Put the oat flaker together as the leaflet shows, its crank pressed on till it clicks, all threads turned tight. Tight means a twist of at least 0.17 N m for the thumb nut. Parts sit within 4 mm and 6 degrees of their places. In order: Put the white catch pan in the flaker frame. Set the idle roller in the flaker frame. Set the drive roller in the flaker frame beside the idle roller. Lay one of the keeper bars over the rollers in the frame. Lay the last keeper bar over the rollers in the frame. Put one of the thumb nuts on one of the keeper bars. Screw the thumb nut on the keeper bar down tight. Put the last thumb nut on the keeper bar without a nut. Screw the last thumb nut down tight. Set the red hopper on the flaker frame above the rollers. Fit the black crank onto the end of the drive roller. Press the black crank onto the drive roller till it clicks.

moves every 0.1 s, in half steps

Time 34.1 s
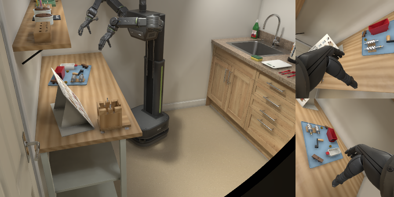C528 R358658851500600500426500433080t513490603i518589604m503590605r489590602l476588586e394584934 L416658753500600500574500567081t513510603i518411604m503410605r489410602l476412586e507606747

R503498501 L503498501
hold
Ri501500500r500491501l500498501
Rm501500500r500464495l502480506
Ri502500500m502500500r502446473l505455497
Rr502457456l506448473
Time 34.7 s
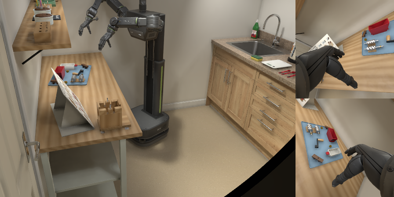C528 R358658851500600500426500433080t513490603i519589604m504590605r489566601l477576591e394584934 L416658753500600500574500567081t513510603i518411604m503410605r489410602l476412586e507606747

Rr502480463l503468461
Rl502489470
Rl500500486
Rr500500495l501500495
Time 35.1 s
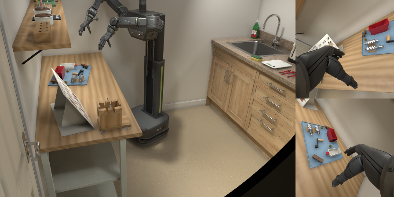C528 R358658851500600500426500433080t513489603i520589604m505590605r491533559l482532553e394584934 L416658753500600500574500567081t513510603i518411604m503410605r489410602l476412586e507606747

Rr500501497l500501497 L511496498
Rr500501497 L520492495501500502500
Rr500500499 L544480484502496508500
L573466474503490517500
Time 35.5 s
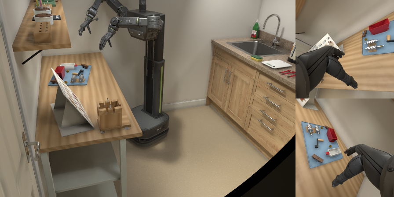C528 R358658851500600500426500433080t513489603i520589604m505590605r491534556l482533550e394584934 L418657752499600501574500568081t513510603i518411604m503410605r489410602l476412586e510607747

L605452461504486526500
L629444451503482531500
L643440447502480534500
L649436444500480535500
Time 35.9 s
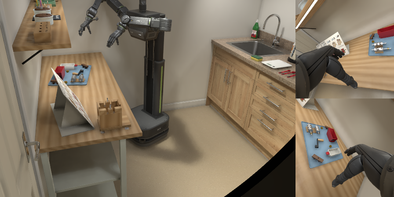C528 R358658851500600500426500433080t513489603i520589604m505590605r492534556l482533550e394584934 L436649745484599502567510574081t513510603i518411604m503410605r489410602l476412586e534611747

L650438443498480532500
L649438441497482530500
L651438440496482528500
L650438438493482528500
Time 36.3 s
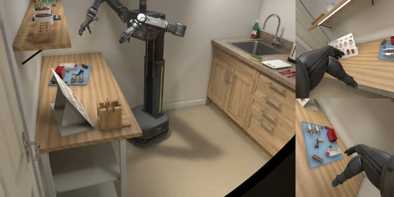C528 R358658851500600500426500433080t513489603i520589604m505590605r492534556l482533550e394584934 L458638735467594498556522580081t513510603i518411604m503410605r489410602l476412586e560622756

L650440438493482528500e599582585
L650440438493480528500
L648440439492480529500
L648442439492480529500
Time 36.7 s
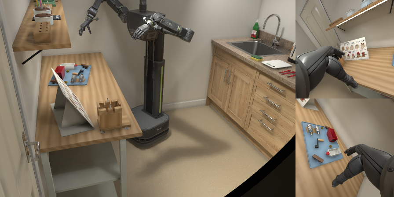C528 R359658851500600500426500433080t513489603i520589604m505590605r492534556l482533550e394584934 L481629725453588491543532584081t513510603i518411604m503410605r489410602l476412586e575635769

L640444442491480527500e534560559
L629448446493482523500
L605458457494486518500
L577468469
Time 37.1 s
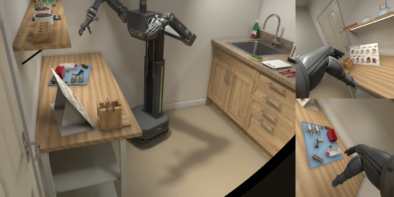C528 R359658850500600500426500433080t513489603i520589604m505590605r492534556l482533550e394584933 L501620715443580482530541586081t513510603i518411604m503410605r489410602l476412586e580643778

L548480482
L524488493
hold
hold
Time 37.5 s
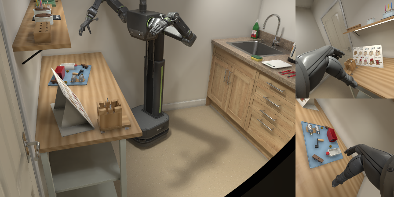C528 R358658850500600500426500433080t513489603i520589604m505590605r492534556l482533550e394584933 L507618713441579481528542586081t513510603i518411604m503410605r489410602l476412586e581644779

hold
hold
hold
L503498505
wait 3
L500498504
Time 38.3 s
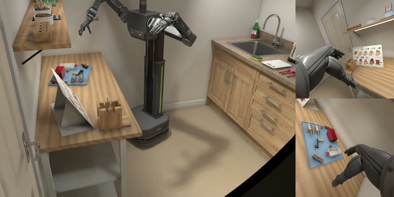C528 R358658850500600500426500433080t513489603i520589604m505590605r492534556l482533550e394584933 L507618713442579481528542586081t513510603i518411604m503410605r489410602l476412586e581644779

B504501499
B513504498
B526507496
L495502491500500500500 B539510494
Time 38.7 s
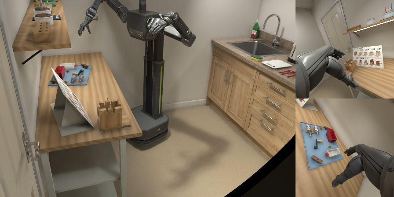C528 R357657848500600499426499433080t513489603i520589604m505590605r492534556l482533550e392584929 L505617710441578481528542586081t513510603i518411604m503410605r489410602l476412586e577644774

L492506486 B548513492
B553515492
B555515492
B553514492
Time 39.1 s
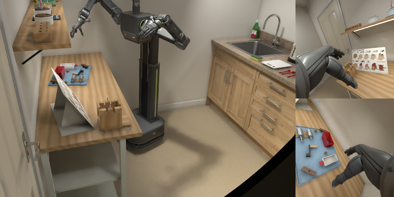C528 R343658831500600500424500435080t513489603i520589604m505590605r492534556l482533550e381584913 L487618689441579482530542586081t513510603i518411604m503410605r489410602l476412586e563644754

B547512492
B537509494
B525506496
B512503498
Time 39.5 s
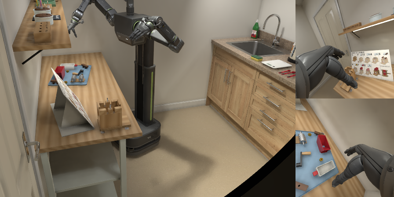C528 R332658819501600500423501436080t513489603i520589604m505590605r492534556l482533550e373584902 L475618675441579483532542585081t513510603i518411604m503410605r489410602l476412586e552644739

hold
hold
hold
hold
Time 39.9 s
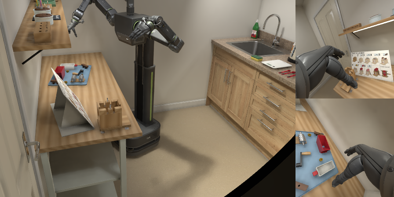C528 R333657821500600500423500436080t513489603i520589604m505590605r492534556l482533550e372584901 L476617676440578483532543585081t513510603i518411604m503410605r489410602l476412586e551644738

hold
hold
hold
hold
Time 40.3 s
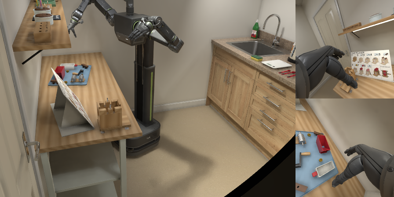C528 R332658819500600500423500436080t513489603i520589604m505590605r492534556l482533550e372584901 L474618675441579483532542585081t513510603i518411604m503410605r489410602l476412586e551644738

hold
hold
hold
hold
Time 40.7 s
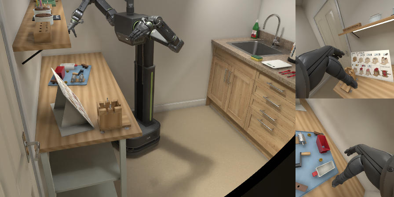C528 R333658820500600500423500436080t513489603i520589604m505590605r492534556l482533550e372584901 L475617675440579483532542585081t513510603i518411604m503410605r489410602l476412586e551644738

hold
R500498504
R494496513
R481494530499502503500e506522532
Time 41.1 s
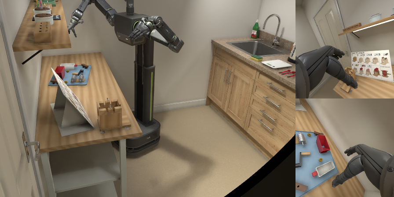C528 R332658820500600500423500436080t513489603i520589604m505590605r492534556l482533550e372584901 L475617675440579483532542585081t513510603i518411604m503410605r489410602l476412586e551644738

R465494554e510546558
R457498576499500506500e512576580
R458512585499496503500e511606590
R466530575499486498500e504634582
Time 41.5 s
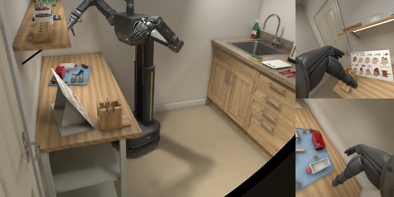C528 R326657830498600499423498437080t513489603i520589604m505590605r492534556l482533550e374594912 L475617675440579483532542585081t513510603i518411604m503410605r489410602l476412586e551644738

R482550547500472496500e490658560
R499564506500456493500e474670530
R516566462500442493500e460668496
R529560428502434496500e448654466 Le500502500
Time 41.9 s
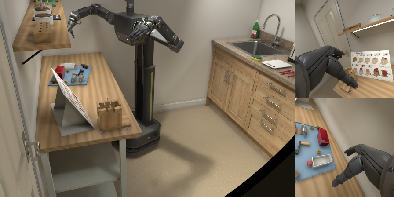C528 R325666834502600498436500423080t513489603i520589604m505590605r492534556l482533550e372619920 L475617676440579483532542585081t513510603i518411604m503410605r489410602l476412586e551644738

R537546411503432501500e445630442
R539528408500436504500e451592439
R534516422501446506500
R525506449500464504500
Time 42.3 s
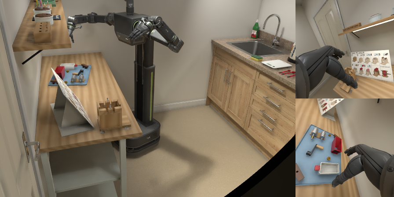C528 R330672820501600500467500406080t513489603i520589604m505590605r492534556l482533550e364637911 L474618675441579483532542585081t513510603i518411604m503410605r489410602l476412586e551644738

R515502474
hold
hold
hold
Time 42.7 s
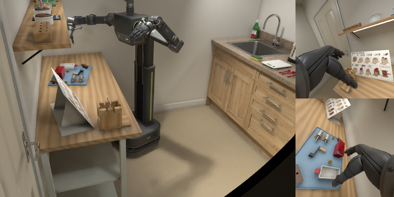C528 R331673817500600500475500403080t513489603i520589604m505590605r492534556l482533550e362639908 L475617675440579483532542585081t513510603i518411604m503410605r489410602l476412586e551644738

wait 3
R502498503
hold
R503498505
R502498503
hold
hold
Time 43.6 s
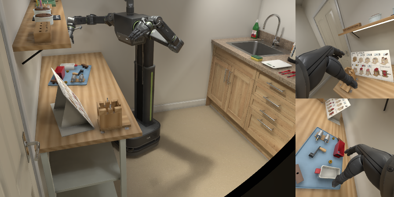C528 R332672817500600500474500403080t513489603i520589604m505590605r492534556l482533550e362639908 L475617675441579483532542585081t513510603i518411604m503410605r489410602l476412586e551644738

R500490496500498500500t500504501i500495501m500496500
R498486489500494500500t500505501m500495500
R496502474498484501500t500504501m500495500
R495528465497472499500t500506501i500497500m500498500
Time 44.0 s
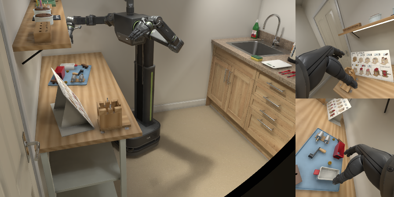C528 R331672814500600500479500402077t513494604i520584605m505585605r492534556l482533550e361641906 L475617675440579483532542585081t513510603i518411604m503410605r489410602l476412586e551644738

R497570472498462501500t500501500i500499500m500499500
R499608484498458501500
R502634503499458503500i500501500
R505646516500460500500
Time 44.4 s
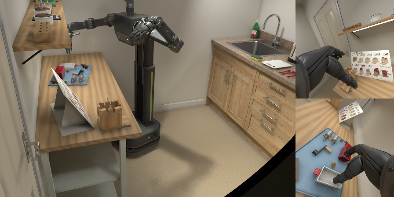C528 R331688812500600500501500400076t513495604i520583605m505584605r492534556l482533550e360648902 L475618675441579483532542585081t513510603i518411604m503410605r489410602l476412586e551644738

R505640523500466500500
R504624521500474500500
R503594517
R502566511501492502500
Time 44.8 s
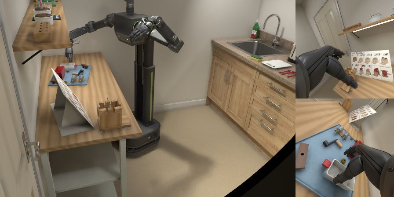C528 R331707815501600500515500401076t513495604i520583605m505584605r492534556l482533550e362655901 L475617675441579483532542585081t513510603i518411604m503410605r489410602l476412586e551644738

R503536505
hold
hold
hold
hold
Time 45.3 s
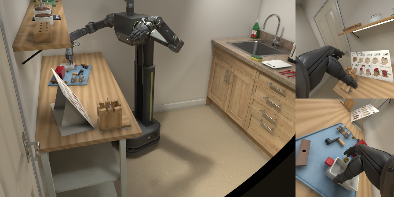C528 R331711815500600500516500401076t513495604i520583605m505584605r492534556l482533550e362656900 L475617675440579483532542585081t513510603i518411604m503410605r489410602l476412586e551644738

R501510502
R501520502e499500498
R504532502e500506496
R503538501t500504500i500497500m500497500
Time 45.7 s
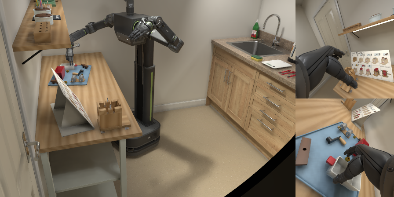C528 R331714815500600500516500401076t513495604i520583605m505584605r492534556l482533550e362657900 L475617675441579483532542585081t513510603i518411604m503410605r489410602l476412586e551644738

R503538501t500506500i500495500m500495500
R501534502i500495500m500495500
R501522502t500505500i500495500m500495500
Rt500505500i500495500m500495500
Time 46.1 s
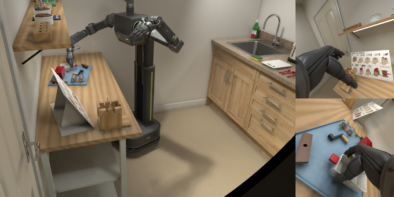C528 R331719815500600500516500401063t513502604i520577605m505578605r492534556l482533550e363659899 L475617675441579483532542585081t513510603i518411604m503410605r489410602l476412586e551644738

Rt500506500i500495500m500495500
Rt500505500i500495500m500495500
Rt499500500i501500500m500495500
Rt500506500i500498500m500498500
Rt501519499i499492500m500493499r500500498l501500498
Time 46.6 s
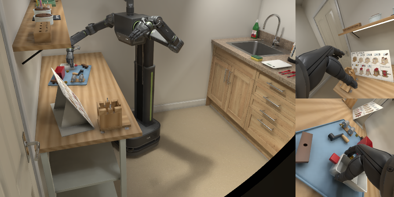C528 R331720815500600500516500401057t513504604i520574605m505574605r492534556l482533550e363659899 L475617675440579483532542585081t513510603i518411604m503410605r489410602l476412586e551644738

Rt502530496i499486500m500488498
Rt502532494i499484499m500485497r500500497
Rt502532494i499483499m500484497l500500498
Rr500500498
Rr500500498l500500498
R501494502r500500498l501500498
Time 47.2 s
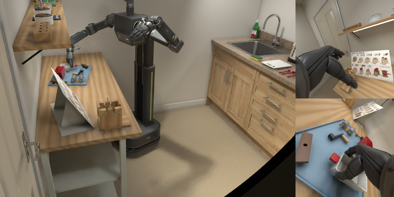C528 R331719815500600500516500401054t513507605i520574606m505574605r492533552l482533546e363659899 L475617675440579483532542585081t513510603i518411604m503410605r489410602l476412586e551644738

R501484502
R501468502r500500498l500501498
R501448502
R501424502
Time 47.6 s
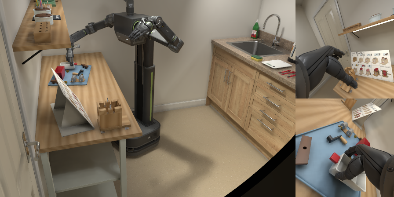C528 R331714815500600500516500401054t513507605i520574606m505574605r492533549l482534544e362658900 L475617675441579483532542585081t513510603i518411604m503410605r489410602l476412586e551645738

R501400502r500501498l500501499
R502388503
R502388503
R502402503
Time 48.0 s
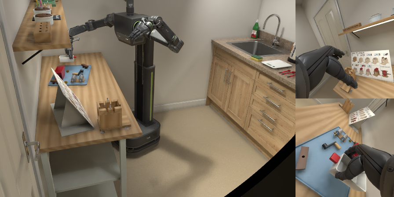C528 R331698815500600500516500401054t513507605i520574606m505574605r492534548l482535543e361651902 L475617675440579483532542585081t513510603i518411604m503410605r489410602l476412586e551645738

R501424502
R501444502r500501499l500500499
R501458502
R501470502
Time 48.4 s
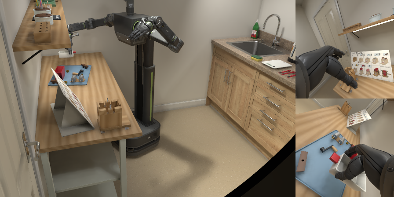C528 R331689815500600500516500401054t513507605i520574606m505574605r492535547l482535543e360648902 L475617675441579483532542585081t513510603i518411604m503410605r489410602l476412586e551644738

hold
hold
hold
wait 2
B500503500
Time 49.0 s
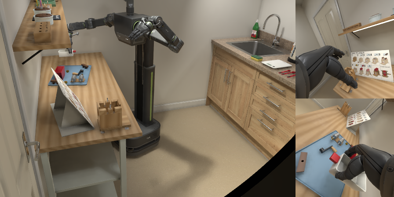C528 R331687815500600500516500401054t513507605i520574606m505574605r492535547l482535542e360648902 L475617675441579483532542585081t513510603i518411604m503410605r489410602l476412586e551644738

B501509500
B502517501
B502524502
B503531502
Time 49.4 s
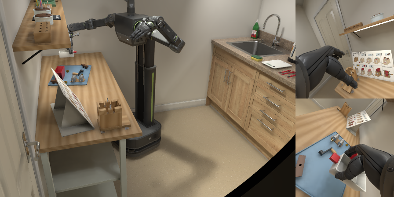C528 R334687810500600500516500401054t513507605i520574606m505574605r492535547l482535542e363648897 L478617671441579483532542585081t513510603i518411604m503410605r489410602l476412586e555644733

B503537502
B504543502
B504548502
B505553502
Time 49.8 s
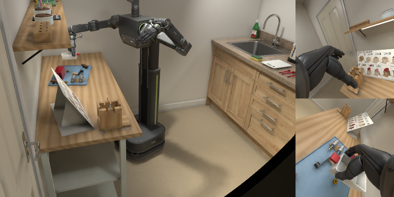C528 R345687795500600500517500401054t513507605i520574606m505574605r492535547l482535542e373648882 L489617656441579483531542585081t513510603i518411604m503410605r489410602l476412586e565644719

B505558503
B506562503
B506565503
B506567504
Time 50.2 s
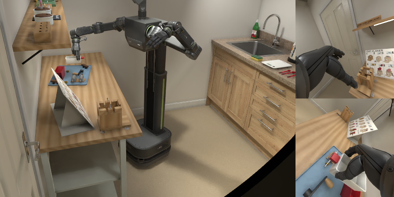C528 R360687772500600500518500402054t513507605i520574606m505574605r492535547l482535542e387648860 L505617635441579482531542585081t513510603i518411604m503410605r489410602l476412586e580644698

B506569504
B507570504
B507570503
B506570503
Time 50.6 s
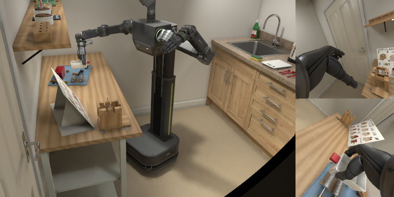C528 R377687747500600500519500402054t513507605i520574606m505574605r492535547l482535542e403648835 L524617611441579482530542586081t513510603i518411604m503410605r489410602l476412586e598644675

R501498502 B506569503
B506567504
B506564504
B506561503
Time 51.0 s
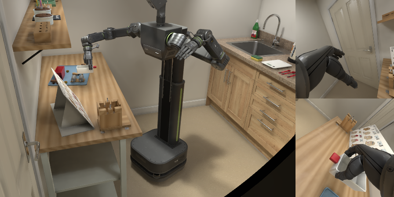C528 R394687722500600500520500402054t513507605i520574606m505574605r492535547l482535542e419648811 L543618588441579481529542586081t513510603i518411604m503410605r489410602l476412586e616645653

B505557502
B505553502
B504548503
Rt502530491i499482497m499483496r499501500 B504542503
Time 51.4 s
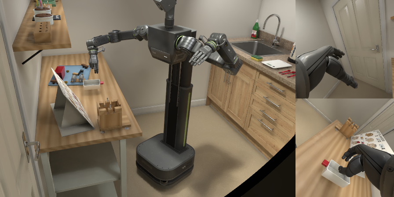C528 R406687705500600500520500402025t514526603i519563605m505563604r492535547l482535542e432648792 L555618572441579481528542586081t513510603i518411604m503410605r489410602l476412586e630644636

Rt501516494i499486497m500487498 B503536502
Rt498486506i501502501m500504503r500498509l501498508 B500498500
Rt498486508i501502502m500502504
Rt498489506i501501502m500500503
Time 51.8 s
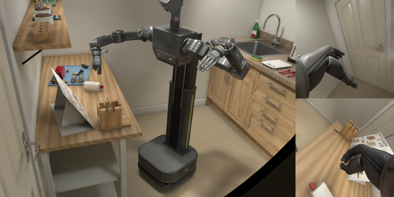C528 R412686697499600501521501402011t513532603i519555605m505557605r492533553l482533548e435647789 L563620563441578482527541587081t513510603i518411604m503410605r489410602l476412586e633644633

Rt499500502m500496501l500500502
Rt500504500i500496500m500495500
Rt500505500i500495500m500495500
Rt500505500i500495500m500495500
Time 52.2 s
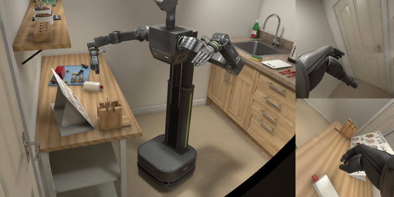C528 R410687700500600500521500402006t513532605i520551605m505551605r492533556l482533550e434648789 L559618567441579481528542586081t513510603i518411604m503410605r489410602l476412586e632645633

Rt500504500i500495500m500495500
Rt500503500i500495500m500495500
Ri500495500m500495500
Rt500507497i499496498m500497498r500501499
